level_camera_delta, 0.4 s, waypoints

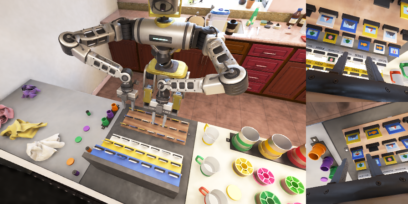R -167 649 512, -8 97 -24, 95 0 -32, 46. L 8 635 390, -17 85 -50, 95 0 -32, 46. Base. Camera 714, -2 76 65, 100 3 0

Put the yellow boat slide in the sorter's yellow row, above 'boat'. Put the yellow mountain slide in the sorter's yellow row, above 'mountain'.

R511543532503500499500 L531555525498500500500 B500500500
